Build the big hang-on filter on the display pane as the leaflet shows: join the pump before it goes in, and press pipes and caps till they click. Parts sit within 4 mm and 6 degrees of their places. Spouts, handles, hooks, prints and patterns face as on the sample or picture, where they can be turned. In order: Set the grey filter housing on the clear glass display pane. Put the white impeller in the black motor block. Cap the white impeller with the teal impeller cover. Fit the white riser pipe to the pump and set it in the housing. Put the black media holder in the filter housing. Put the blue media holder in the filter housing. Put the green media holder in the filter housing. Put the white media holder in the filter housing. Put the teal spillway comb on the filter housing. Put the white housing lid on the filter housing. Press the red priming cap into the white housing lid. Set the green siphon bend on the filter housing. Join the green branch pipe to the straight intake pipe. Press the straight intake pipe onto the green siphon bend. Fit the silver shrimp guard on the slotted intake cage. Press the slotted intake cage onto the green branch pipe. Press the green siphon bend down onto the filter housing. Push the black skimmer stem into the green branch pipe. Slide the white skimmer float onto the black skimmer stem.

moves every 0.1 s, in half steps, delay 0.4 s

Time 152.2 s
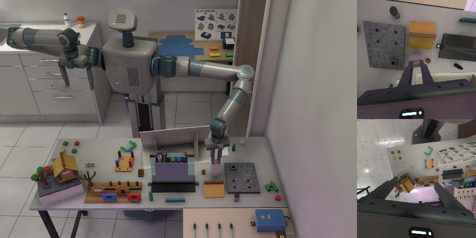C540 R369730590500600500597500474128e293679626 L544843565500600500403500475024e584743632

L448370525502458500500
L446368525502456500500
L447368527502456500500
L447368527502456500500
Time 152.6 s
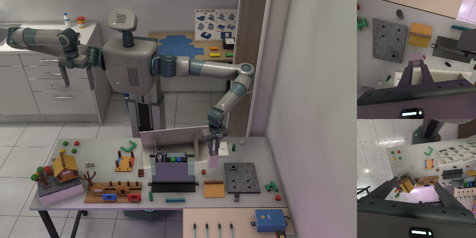C540 R369730590500600500597500474128e293679626 L539826567500600500407500463024e585743637

L447368527502456500500
L444370526502456501500
L444372522502456501500
L437384511502456500500
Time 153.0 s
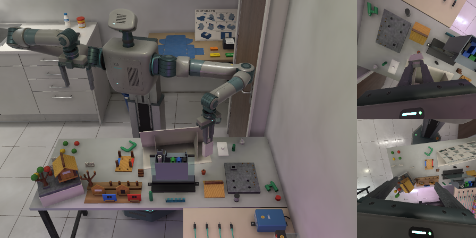C540 R369730590500600500597500474128e293679626 L531806571500600500419500442024e585742637

L430402492502456500500
L420428468502456500500
L410456443500456500500
L402476425500456500500e445448375
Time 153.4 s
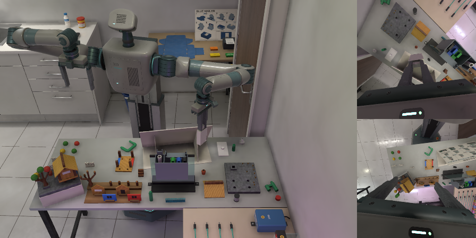C540 R369730590500600500597500474128e293678626 L523785574500600500435500424024e584739630

L397490414500456500500
L395494408500456500500
L395496406498456500500
L398500409498458500500
